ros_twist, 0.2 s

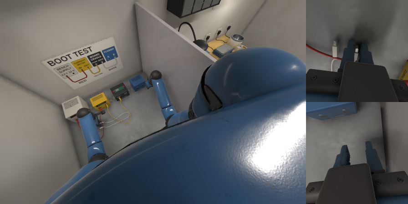R 539 -306 117, 37 0 -93, 0 -100 0, 35. L 519 205 13, 1 4 -100, 98 -18 0, 15. Base. Camera 83 -35 839, 38 -26 -89, -56 -83 0

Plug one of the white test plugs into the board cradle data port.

right_twist: {linear: {x: 0.000, y: 0.000, z: 0.000}, angular: {x: 0.00, y: 0.00, z: 0.00}}
right_gripper: {position: 0.035}
left_twist: {linear: {x: 0.001, y: 0.001, z: 0.003}, angular: {x: 0.00, y: 0.00, z: 0.00}}
left_gripper: {position: 0.000}
cmd_vel: {linear: {x: 0.000, y: 0.000}, angular: {z: 0.00}}
